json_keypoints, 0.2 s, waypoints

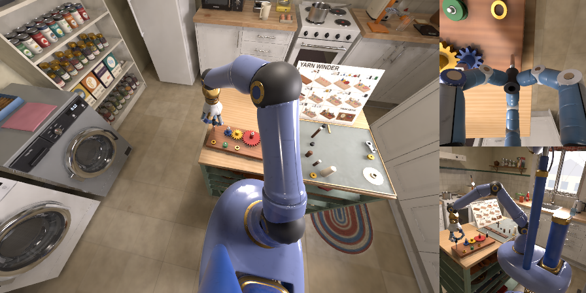R 484 281 108, 0 -1 -100, 58 81 -1, 14, tips 0 -16 132, 13 7 132, -13 7 132. Base. Camera 6 163 712, 49 9 -87, 18 -98 0
{"arm": {"points": [484.0, 281.9, 228.1, 474.5, 267.0, 108.2, 494.3, 294.6, 108.1], "thumb": [0.0, -15.7, 131.5], "index": [12.5, 7.1, 131.5], "middle": [-12.9, 7.3, 131.7]}, "base": [0.0, 0.0, 0.000]}

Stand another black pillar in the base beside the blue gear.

{"arm": {"points": [483.0, 281.8, 220.9, 477.7, 272.6, 100.9, 489.3, 288.9, 100.8], "thumb": [0.0, -0.1, 119.6], "index": [-8.6, -4.5, 112.1], "middle": [8.8, -4.7, 111.7]}}
